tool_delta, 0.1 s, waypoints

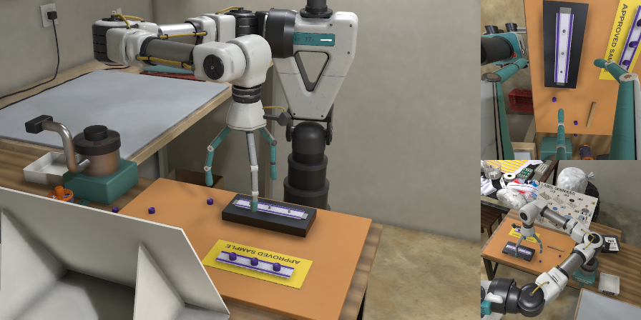R 12 546 1024, 0 100 0, -75 0 -66, 155, tips 0 -85 200, 72 42 200, -72 42 199. Camera 628, 0 42 91, 100 0 0

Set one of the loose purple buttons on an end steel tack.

R454514497500499500466t500517499i484490500m516490500
